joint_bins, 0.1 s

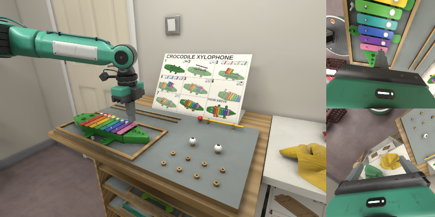R joints 102 37 -86 100 -79 99 -110, 577 -153 281, 0 0 -100, 10 100 0, 110. L joints 91 75 -102 117 85 -80 -30, 478 401 83, 0 0 -100, 96 29 0, 0. Torso joints 639. Base. Camera 197 -109 336, 60 72 -36, 76 -65 -4

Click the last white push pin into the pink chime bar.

128 128 128 128 128 128 128 255 127 128 128 127 128 129 128 0 128 128 128 128
